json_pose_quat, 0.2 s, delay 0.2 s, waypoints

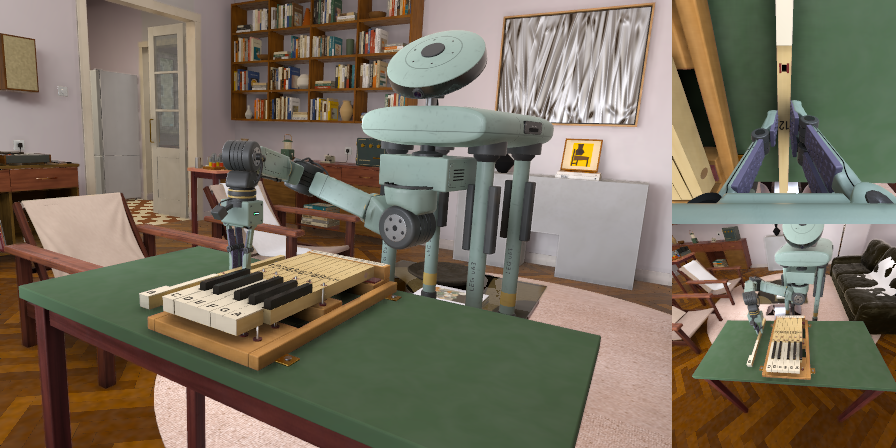R 585 -209 929, 0 1 -100, 17 -99 -1, 14. Base. Camera 1246 670 1229, -73 -66 -18, -67 74 4
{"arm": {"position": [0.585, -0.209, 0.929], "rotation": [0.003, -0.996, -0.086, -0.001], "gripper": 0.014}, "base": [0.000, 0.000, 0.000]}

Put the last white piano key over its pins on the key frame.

{"arm": {"position": [0.586, -0.199, 0.985], "rotation": [0.001, -0.996, -0.087, 0.003], "gripper": 0.000}}
